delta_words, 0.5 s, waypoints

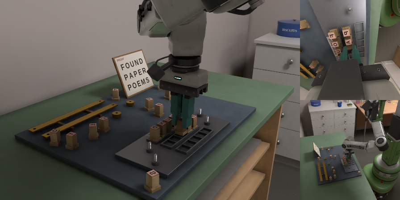R 74 317 691, -1 100 0, 81 1 -58, 16. Base. Camera 385, 0 36 93, 100 0 0

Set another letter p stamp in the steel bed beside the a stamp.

R down 10 close 16 B500500500
